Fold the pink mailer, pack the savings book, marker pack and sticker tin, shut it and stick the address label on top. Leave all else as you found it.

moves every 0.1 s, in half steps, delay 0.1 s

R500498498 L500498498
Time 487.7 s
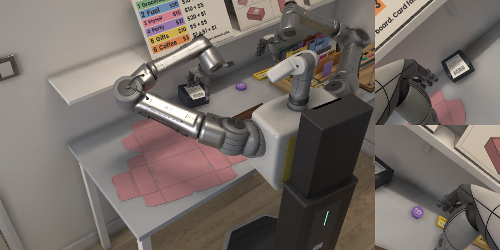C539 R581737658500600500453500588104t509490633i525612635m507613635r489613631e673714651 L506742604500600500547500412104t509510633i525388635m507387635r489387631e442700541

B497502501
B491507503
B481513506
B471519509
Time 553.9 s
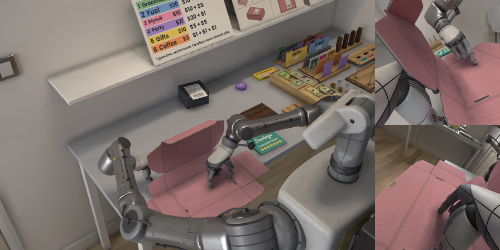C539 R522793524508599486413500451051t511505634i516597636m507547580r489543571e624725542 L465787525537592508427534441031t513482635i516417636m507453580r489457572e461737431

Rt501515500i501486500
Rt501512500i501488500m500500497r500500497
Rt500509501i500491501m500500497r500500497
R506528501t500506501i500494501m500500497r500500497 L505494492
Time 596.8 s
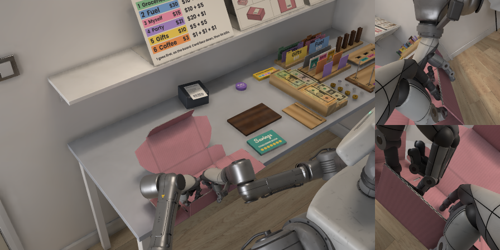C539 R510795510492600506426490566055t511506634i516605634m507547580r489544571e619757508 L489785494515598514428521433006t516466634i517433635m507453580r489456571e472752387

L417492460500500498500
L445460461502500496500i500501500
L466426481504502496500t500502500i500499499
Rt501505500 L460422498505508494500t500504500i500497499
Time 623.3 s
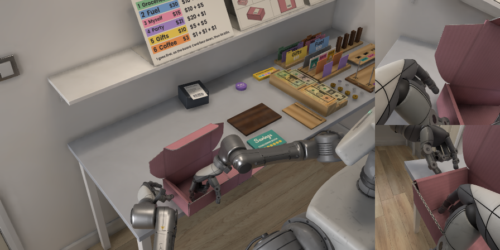C539 R507791499504593464404513524051t511506634i516599635m507547580r489544571e618745518 L470781501554560558570505429030t513482634i516417635m507453581r489457572e477759367

Ri498493501 L508492497520498524500t500501500i500499500r500499500
L508490497524498526500t500499500i500501500
Ri498492501 L508490497523498528500i500498500
L508490497525498530500
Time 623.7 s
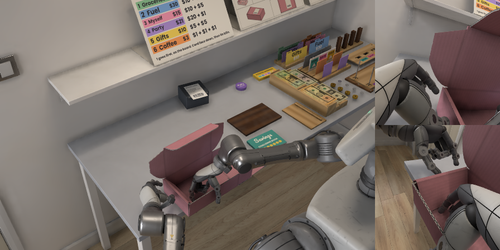C539 R507791499504593464404513524051t511506634i516599635m507547580r489544571e618745518 L471779501544560567568527432029t513481634i516418635m507453580r489456572e485766364

Rt500499500i498491501 L508490499525498530500r500501500
L508492497525498530500
Ri498491501 L506492497525498530500
L506492499525498530500
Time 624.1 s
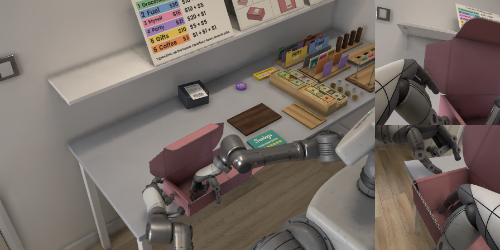C539 R507791499504593464404513524052t511505634i516598635m507547580r489544571e617745518 L471776500530555578560553440029t513481634i516418635m507453580r489457572e495772363

Ri498490501 L508494503522508526500t500501500
L508498505514520523500
Rt500501499i498489501 L503498506508528523500
L501498508504532520500
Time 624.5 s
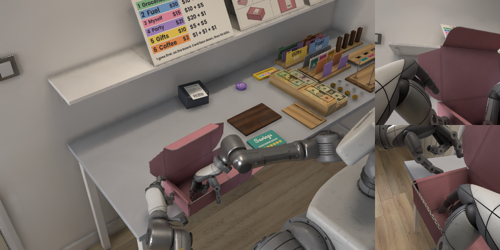C539 R506791499504593464404513524052t511505634i516598635m507547580r489544571e617745518 L473775501529551581542570441030t513481634i516418635m507453580r489457572e488768362

Ri498489501 L501498508504534520500
Rt500500501 L503498506504534520500
L503498506502534520500
L501498506502532520500
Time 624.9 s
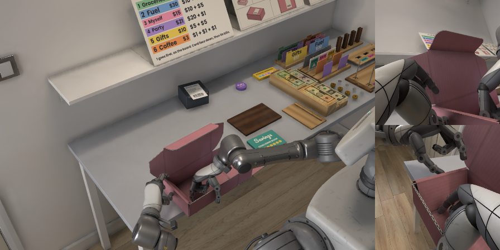C539 R506791500504593464404513524051t511505634i516597636m507547580r489544571e618745518 L474775502540554575516576437030t513481634i516418635m507453580r489457572e470751366

Ri498489500 L501496508502532520500e447434549
L503496508502534520500t500499500
Rt500500499 L503496506502534522500i500501500
L503498506502534522500t501491499i501508499m500500499r500499498
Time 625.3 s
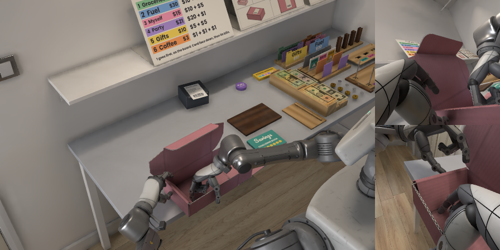C539 R506791500504593464404513524051t511506634i516597635m507547580r489544571e618745518 L475775503547558566489578439029t513481634i516418635m507453580r489457572e461739376

L503500506500534520500t500499500i500501500m500500501r500499500
Ri498488500 L503500506498534520500t500494500i500505500m499500500r500500499
L506500505496534522500t499503501i499497501m500500501r500500501
L508500505498534522500
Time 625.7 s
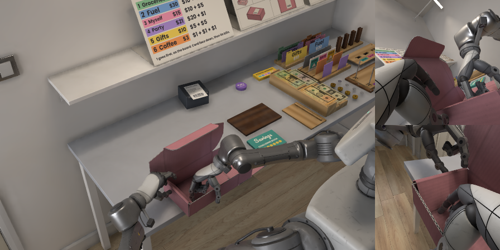C539 R506791500504593464404513524051t511506633i516597635m507547580r489544571e618745518 L476776503553567552460574445023t514477634i516421635m507453580r489456571e457730387

L508500505498534522500
L508500505498534522500t500498500i500501500
R514530495 L507502507490524523500t500496499i500503499
Ri499488501 L509506507481512526500t501490499i501509499m500500498r500500499
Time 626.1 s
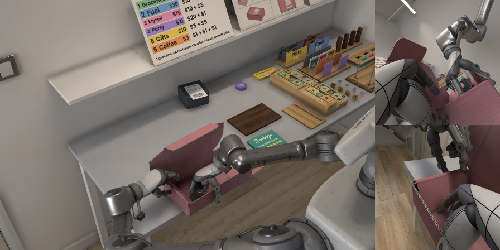C539 R506791500504593464404513524051t511505633i516597635m507547580r489544571e617745518 L478777504552575541441566453024t514477634i516421635m507453580r489456571e456723399

Rt500500501 L507506507477504530500t500499500i500502500m499500500r500501500
L506508505477502532500t500495499i500504499m499500500r500500499
Ri499487501 L507508507477500532500t500496499i500503499m500500499r500500498
L507510507475500532500t500493499i500507499m500500497r500500497
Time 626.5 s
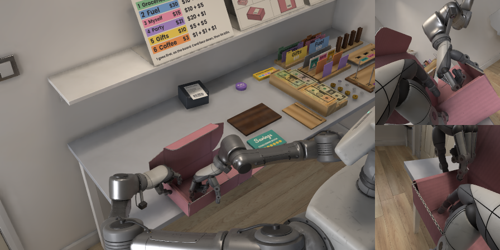C539 R506791500504593464404513524051t511505634i516597635m507547580r489544571e618745518 L478780504534590526428543446015t515471633i517427634m506453579r489456570e454712403

L507510507475500532500t500494499m500500496r500500497
L509512507477500530500t500494499i501505499m500500497r500500497
Ri498487500 L508508505484500523500t499505501i499495501m500500502r500500503
Lt499507501m500500502
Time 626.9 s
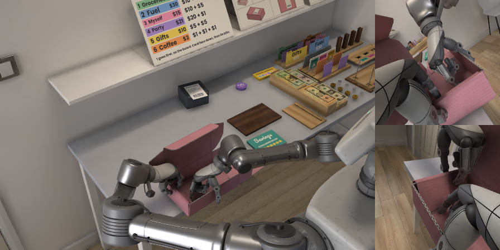C539 R506791500504593464404513524051t511505634i516597636m507547580r489544571e618745518 L479782505514598511422518441013t515470634i517429634m507453577r489457569e454701409

L504500502498500502500t499507501m500500502
Rt500501499 L502500500t500503501m500500502
Lt500499500m500500503
L502502498498500504500t501494500i500503500m500500502
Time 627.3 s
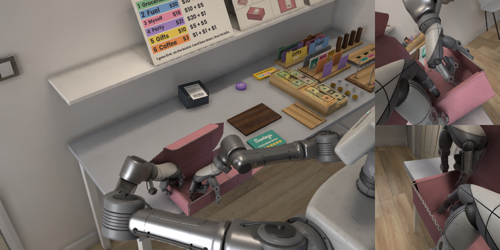C539 R506791500504593464404513524050t511506634i516597635m507547580r489544571e618745517 L479782505514598511422517440019t514475634i516425635m507453579r489457571e454700410

Ri499486500 L504506498493500507500t501493500i500504500
L504510498491500511500i500504500
L504508498491500511500t501496500i500504500
L504510498491500511500t500501500i500504500
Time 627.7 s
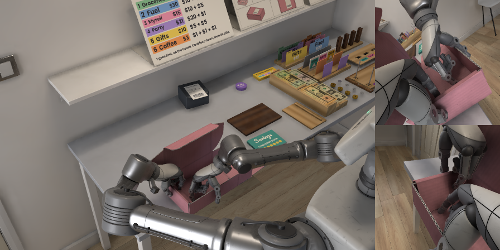C539 R506791500504593464404513524050t511506633i516597635m507547580r489544571e618745517 L479784504507600506421509440011t515469635i516428635m507453580r489457571e455697413

Rt500499501 L504510498489500511500t501491498i502509498
Ri498486501 L504512498491500509500t502479493i504522493m500500497r500500497
L502510500493500507500t504467486i506531486
L502510502495500506500t504467486i505529487m500500497r500500497
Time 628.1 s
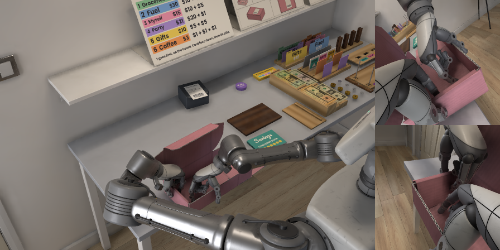C539 R506791500504593464404513524052t511505634i516597635m507547580r489544571e618745517 L479785504500600500421500439005t516465634i517435634m507452578r489456569e456694417

L502512502495500506500t504467485m500500497r500500497
Ri499485500 L502514502495500506500t504466485i505525489m500500497r500500497
L502516504495500506500t504468486m500500497r500500497
R512530497 Lt504468486m500500497r500499497
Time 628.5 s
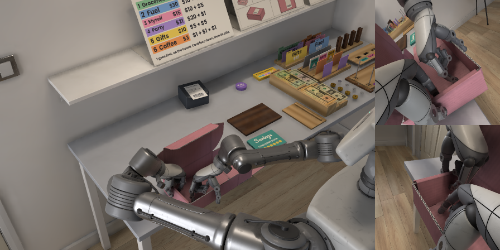C539 R506791499504593464404513524051t511505634i516598635m507547580r489544571e617745517 L479786504496600497421495439005t516465634i517436633m507452574r489456565e458692419

Ri499484500 Lt504467486i505526488m500500497r500499497
Lt504467486m500500497r500499497
Lt504467486m500500497
Lt504467486m500500497r500499498
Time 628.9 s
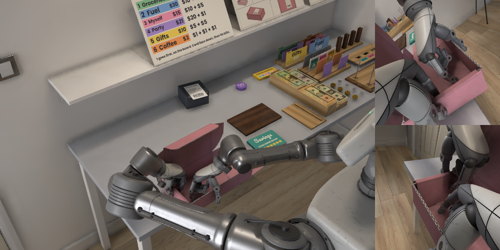C539 R506791499504593464404513524051t511505634i516597635m507547580r489544571e617745517 L479786504496600497421495439005t516465634i518436633m507452570r489455562e458692420

Rt500501499 Lt504467486m500499497
L500514502t504467486r500498499
Ri499484500 Lt504467486
Lt504467486
Lt504467486
Lt504467486
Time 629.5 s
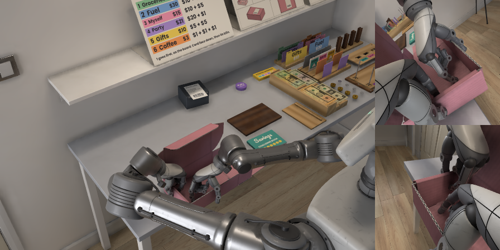C539 R506791499504593464404513524050t511506633i516597635m507547580r489544571e617745517 L479786504496600497421495439005t516465634i518436633m507451568r489453560e458692420

Ri499483501 Lt504467486
Lt504467486
L500512502502500496500t504467486
L498510500507500493500t504467486
L496506500509500489500t504467486
Rt500499501 L496504500507500489500t504467486
Ri500484500 L496502500507500491500t504468486i505527487
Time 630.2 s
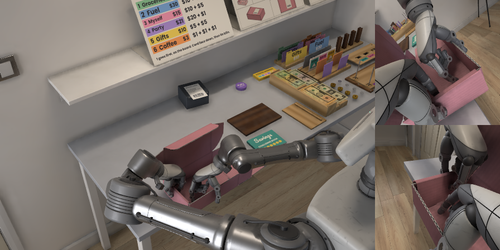C539 R506791500504593464404513524050t511506633i516596636m507547580r489544571e617745518 L479785504502600501421502439005t516464633i517435634m507451568r489453560e456696416

L496500500507500493500t503469487i505528487
L496498500507500495500t503469487
Ri499484499 L496496500507500495500t503470487
L496494500505500492500t503470487i506529486
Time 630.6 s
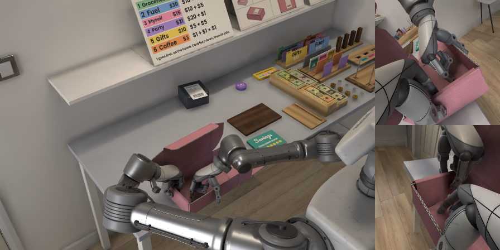C539 R506791500504593464404513524052t511504634i517596636m507547580r489544571e618745518 L479785504507600506421509439004t516463633i517434634m507451568r489453560e455698412

Rt500502500 L496492500505500492500t503471487i506530485
L496490500507500493500t503471487
Ri498484500 L496490500509500491500t502472488
L496488500511498489500t502472488
